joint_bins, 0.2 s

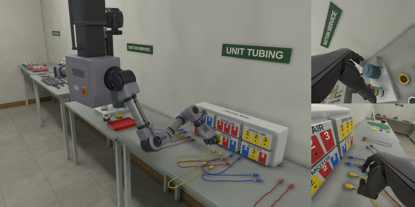R joints 2 28 105 -10 -95 111, 452 -516 83, 41 -1 -91, -21 -97 -8, 8, tips 15 30 109, 22 63 110, 5 44 74, -11 40 67, -27 38 60. L joints -2 80 132 36 -78 46, 469 483 305, 9 34 -94, -98 -12 -14, 96, tips 15 12 123, 26 -105 124, 5 -106 125, -16 -106 122, -40 -102 103. Torso joints 469. Base. Camera -691 -1159 730, 68 66 -31, 70 -71 1

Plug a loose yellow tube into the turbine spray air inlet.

127 128 127 128 129 128 22 128 128 128 128 128 128 128 128 128 128 128 128 128 128 128 129 124 128 126 126 125 255 128 128 128 128 128 128 128 128 128 128 128 128 128 128 128 126 128 128 128
